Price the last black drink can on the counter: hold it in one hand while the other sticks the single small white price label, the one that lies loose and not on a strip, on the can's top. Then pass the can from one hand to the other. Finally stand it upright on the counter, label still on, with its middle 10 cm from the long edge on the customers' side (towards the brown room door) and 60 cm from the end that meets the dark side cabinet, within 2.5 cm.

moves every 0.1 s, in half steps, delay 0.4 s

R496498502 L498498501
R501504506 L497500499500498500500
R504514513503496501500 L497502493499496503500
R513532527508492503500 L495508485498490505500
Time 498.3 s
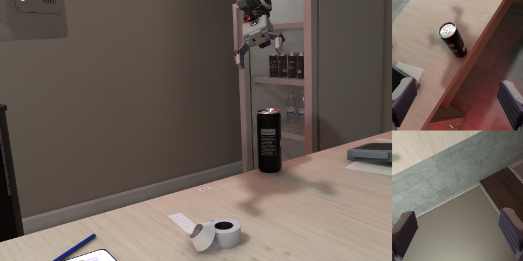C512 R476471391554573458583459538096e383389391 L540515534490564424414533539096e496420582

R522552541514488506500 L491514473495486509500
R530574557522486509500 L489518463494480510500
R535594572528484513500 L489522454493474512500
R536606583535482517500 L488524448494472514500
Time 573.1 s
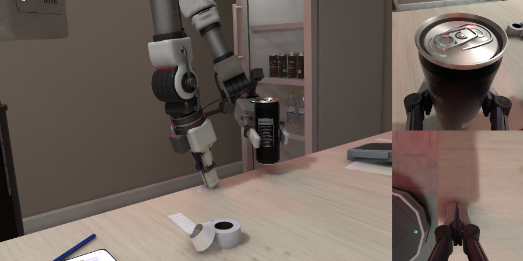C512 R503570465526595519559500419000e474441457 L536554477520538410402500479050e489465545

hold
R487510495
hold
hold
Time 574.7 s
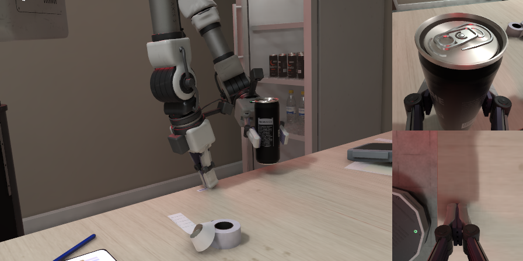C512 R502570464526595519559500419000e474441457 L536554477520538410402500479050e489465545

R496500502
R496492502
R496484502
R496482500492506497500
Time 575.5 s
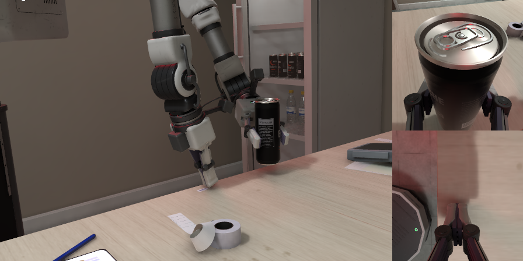C512 R502569464525595518559500419000e474440457 L536554476520538410402500479050e489465544

R497498488501582515500
R495500489511594517500
R495502489517602516500
R497502490516602515500
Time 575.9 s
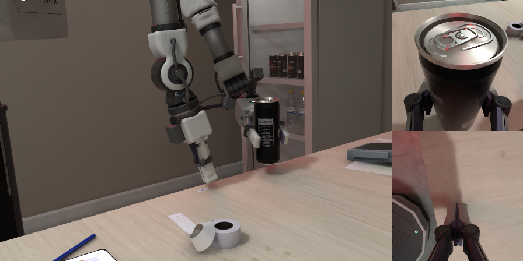C512 R502567463527596502539491408000e474437464 L536553477520538410402500479050e490464545

R497502490516600515500
R496504491511588514500
R497506493510576511500
R495508494506558508500
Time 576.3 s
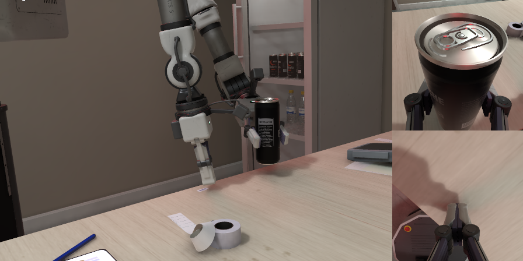C512 R502568460514599496477499403000e474437467 L536554477520538410402500479050e489465545

R496508495503540507500
R497506499502520504500
hold
hold
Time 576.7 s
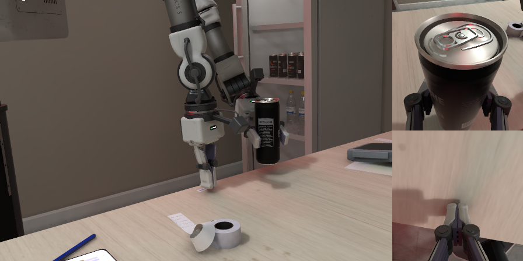C512 R502569459503600499428502431000e474439463 L536554477520538410402500479050e489464545

hold
R497500499
R498502496498498501500
R498508496
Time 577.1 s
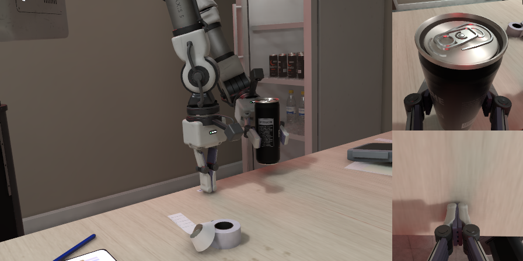C512 R501570458501600500419500441000e474441462 L536554476520538410402500479050e489464545

R500512500
R497514504
R495520507
R491522509
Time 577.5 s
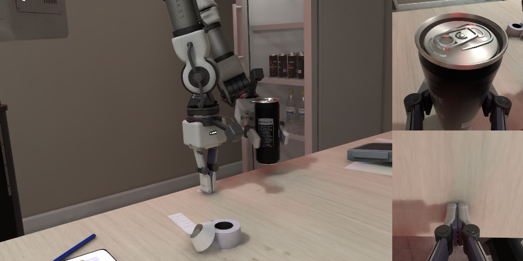C512 R501571458501600499420500441000e474442462 L536554476520538410402500479050e489464545

R490522512
R489524514
R487524515 L499498503
R485524516
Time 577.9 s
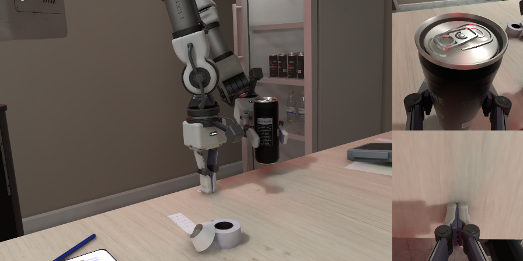C512 R501571458501600499420500440000e474443461 L536553476520538410402500479050e489465545

hold
R485524516 L499496503
hold
R485524516
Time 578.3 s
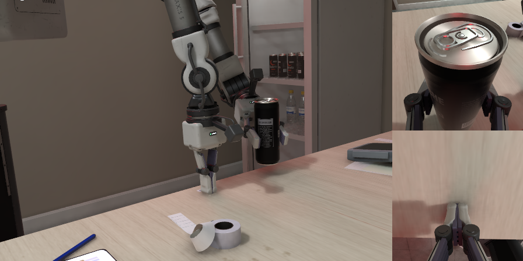C512 R501571458501600498420500440000e474442462 L536554476520538410402500479050e490465545

L499496503
R485524516
R484524517
hold
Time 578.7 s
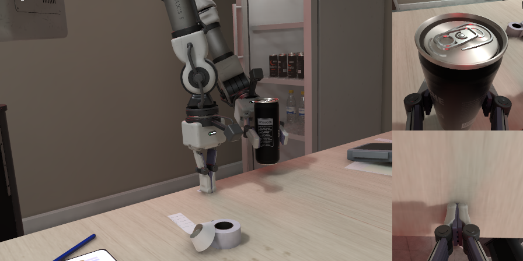C512 R501571458501600498420500440000e475442463 L536554476520538410402500479050e489465545

R482524518
hold
R485524514 L499498503
hold
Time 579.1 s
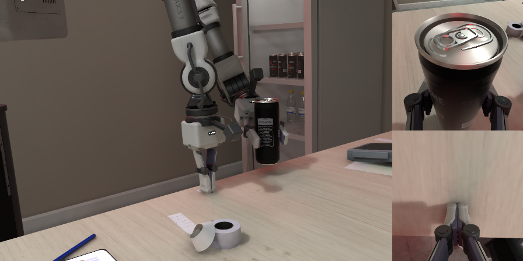C512 R501571459502600498420500440000e475442463 L536553476520538410402500479050e490465545

hold
hold
R486520511501502502500
R486518511
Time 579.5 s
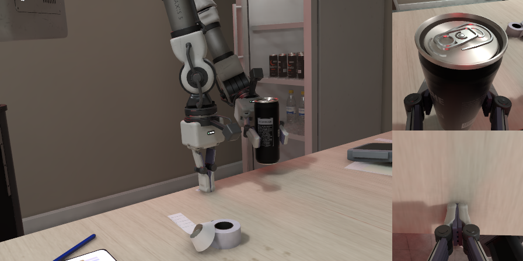C512 R501571460502600498420500440000e475442464 L536553476520538410402500479050e489465545

R486514511501504502500
R487512511501504502500
R486510513501504502500
R486508513500504500500
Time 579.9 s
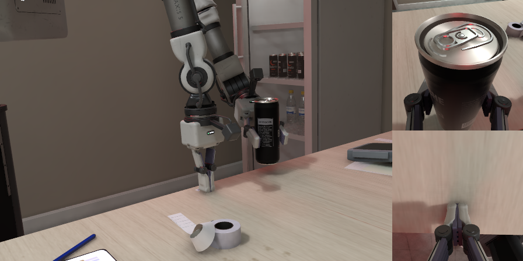C512 R500571460502600498419500441000e475442464 L536554476520538410402500479050e489465545

R488506512500504500500
R490506511500504500500
R490506511500504500500
R489506510
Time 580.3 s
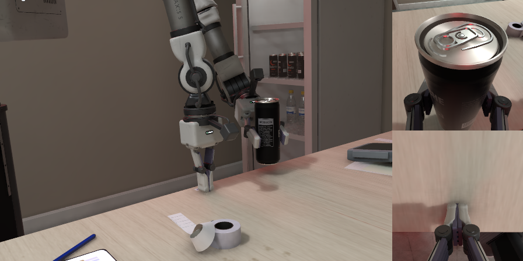C512 R500571461501600498418500442000e474442465 L536554477520538410402500479050e490465545

R489506510
R489506510
R491506509
R493506508
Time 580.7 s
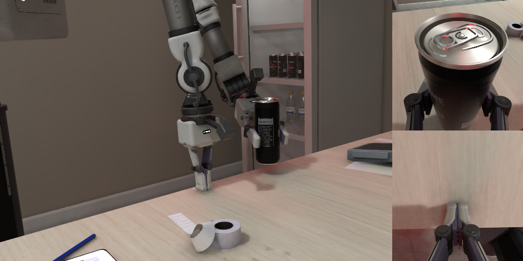C512 R499571462502600497417500445000e474441466 L536553476520538410402500479050e489464545

R493506508
hold
hold
hold
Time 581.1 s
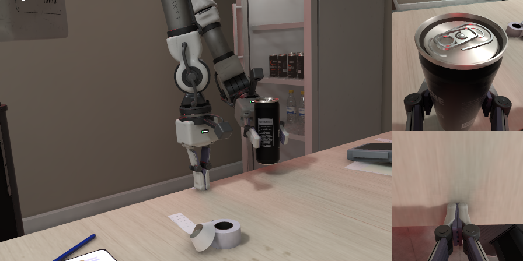C512 R498571463502600497417500445000e474441467 L536554476520538410402500479050e490464545

hold
hold
R494506505
hold
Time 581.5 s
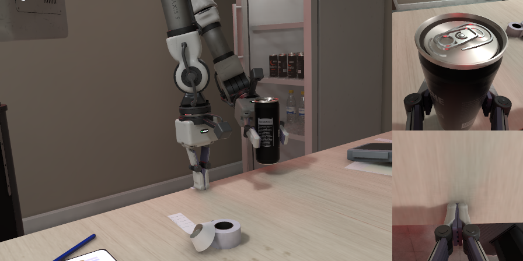C512 R498571463502600497417500445000e474441468 L536553477520538410402500479050e490464545

hold
R496504502
R497500499
R499496498
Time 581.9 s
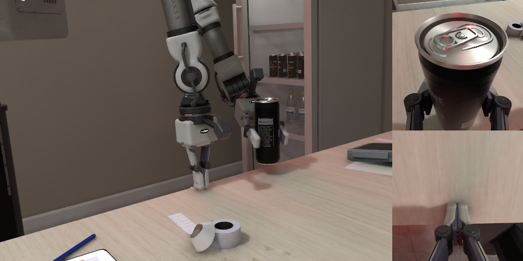C512 R498571463502600497417500445000e474441468 L536554477520538410402500479050e490465545

R499490498
R499490498
hold
hold
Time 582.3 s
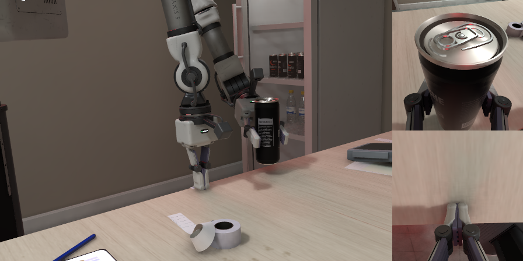C512 R498571463502600497417500445000e474441468 L536554477520538410402500479050e490465545

R498498501
hold
R495498504500500500531
R491496509
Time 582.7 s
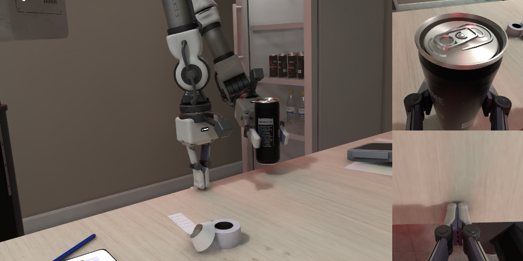C512 R498570463502600498417500445000e474440467 L536554477520538410402500479050e490464545

R486496518503500501500
R481496525504502503500
R477498531
R476498529503500501500
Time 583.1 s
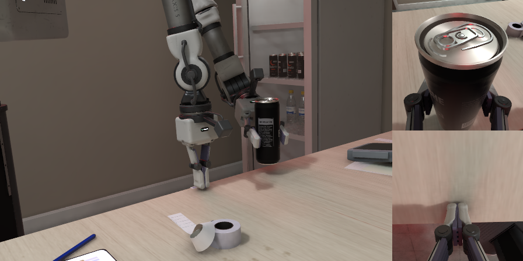C512 R498570463502600498417500445003e474440467 L536554477520538410402500479050e490464545

R482502522503500501500
R488508512
R495510504
R497506499
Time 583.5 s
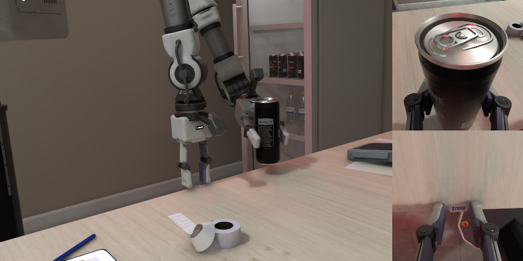C512 R495570468500600499416500446031e474439471 L536554477520538410402500479050e490464545

R498502496
hold
hold
hold
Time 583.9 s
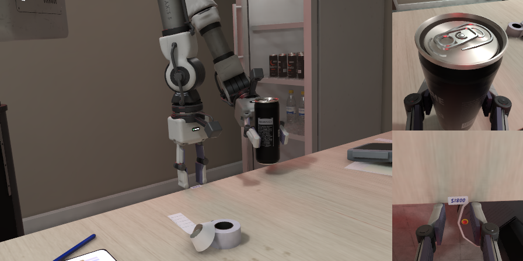C512 R493571470500600500416500445031e474440473 L536553477520538410402500479050e490464545

hold
hold
R496500500
R495498503
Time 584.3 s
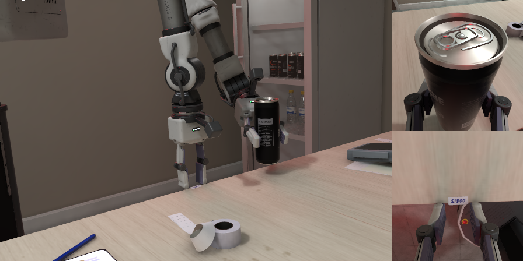C512 R493571470500600500416500445031e474440473 L536553477520538410402500479050e489465545

R494498505
hold
R493500503
R495502503
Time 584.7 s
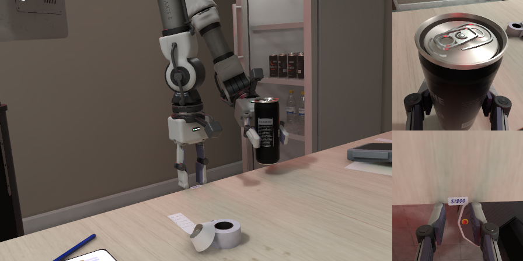C512 R494571470500600500416500446031e474440473 L536554477520538410402500479050e490465545

R497500499
R500498496
hold
R497498499
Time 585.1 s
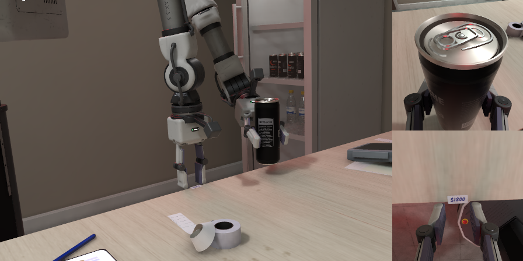C512 R493571470500600500416500446031e474440473 L536554477520538410402500479050e490464545

hold
hold
hold
R496498500500500500495
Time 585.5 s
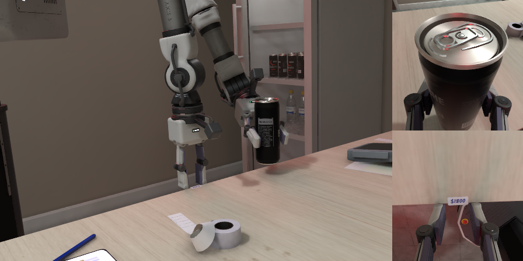C512 R493572470500600500416500446031e474440473 L536554477520538410402500479050e490464545

R495498498
hold
hold
hold
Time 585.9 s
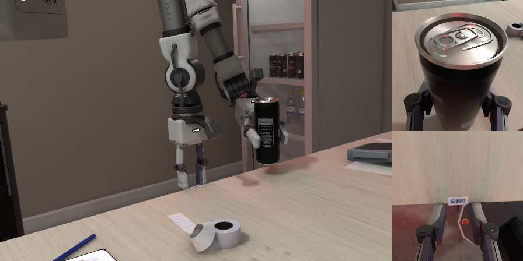C512 R493572470500600500416500446031e474441473 L536554477520538410402500479050e490465545

hold
R496498500500500500497
hold
hold
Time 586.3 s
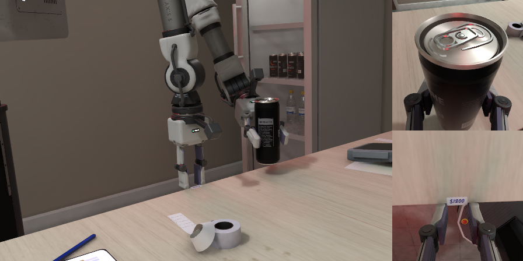C512 R493572470500600500416500446026e474441473 L536554477520538410402500479050e490465545

hold
hold
hold
R496488500
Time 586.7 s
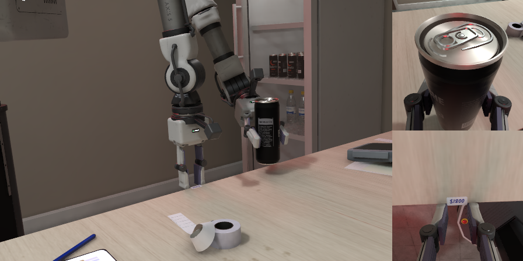C512 R493572470499600500416500446025e474441473 L536554477520538410402500479050e490465545

R496478500499498498500
R501462497499486498500
R507452497500472500500
R514440493500454500500
